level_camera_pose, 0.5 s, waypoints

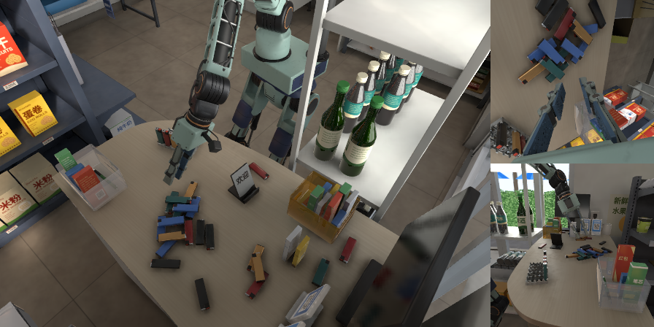R -196 725 553, -43 87 -25, -41 -44 -80, 32. Base. Camera 866, 0 77 63, 100 0 0
R451681388457587475459456420032 B500500500

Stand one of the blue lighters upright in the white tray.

R449701369451587493512499401032
